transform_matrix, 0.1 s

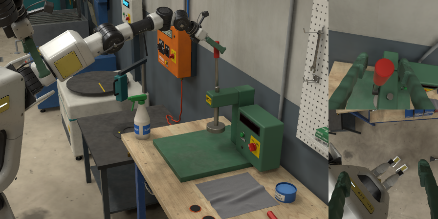R 360 -16 1659, -6 41 -91, 80 -53 -29, 124. L 605 986 1448, 56 56 -61, 70 -71 0, 56. Camera 1227 -984 2064, -38 82 -42, 91 42 -1
right matrix: 0.599 0.798 -0.060 0.360 0.745 -0.528 0.409 -0.016 0.295 -0.290 -0.911 1.659; gripper: 0.124
left matrix: 0.434 0.703 0.563 0.605 0.427 -0.711 0.559 0.986 0.793 -0.002 -0.609 1.448; gripper: 0.056

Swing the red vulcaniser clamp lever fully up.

right matrix: 0.599 0.799 -0.060 0.358 0.744 -0.528 0.410 -0.018 0.296 -0.290 -0.910 1.659
left matrix: 0.429 0.703 0.566 0.603 0.425 -0.711 0.560 0.984 0.797 0.000 -0.605 1.450
